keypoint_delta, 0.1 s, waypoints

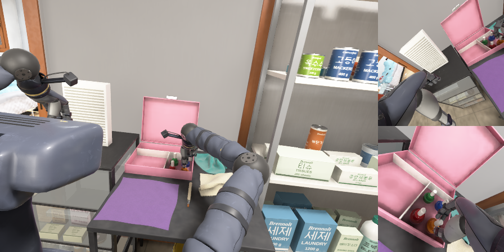R 24 483 858, 0 100 0, 7 0 100, 19, tips 15 28 124, 24 60 125, 7 64 126, -10 42 56, -22 41 52. L -379 258 611, 0 100 0, 7 0 -100, 96, tips 15 12 123, 21 -106 124, 4 -106 125, -13 -107 122, -28 -104 102. Base. Camera 545, 3 33 94, 100 -9 0

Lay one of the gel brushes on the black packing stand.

R500499500500500489501501511t500496500i500509500m500505500r500498506l500498505 L500500500
